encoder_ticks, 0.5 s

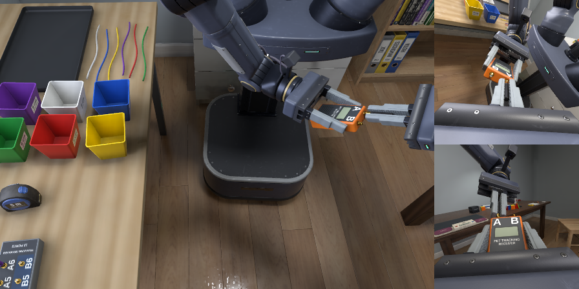R joints 0 71 10 122 134 79 -28, 438 88 188, 58 82 6, 82 -58 0, 60. L joints -1 50 -16 79 31 92 61, 449 131 212, -48 -69 -54, -87 34 35, 8. Torso joints 537. Camera 882 -180 733, -55 0 -83, -3 100 2
2048,2851,2159,3439,3571,2941,1732,60,2040,2622,1866,2948,2405,3090,2738,8,537

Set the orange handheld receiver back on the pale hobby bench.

2049,2854,2157,3439,3566,2944,1732,50,1946,2653,1702,2950,2501,3138,3381,0,538
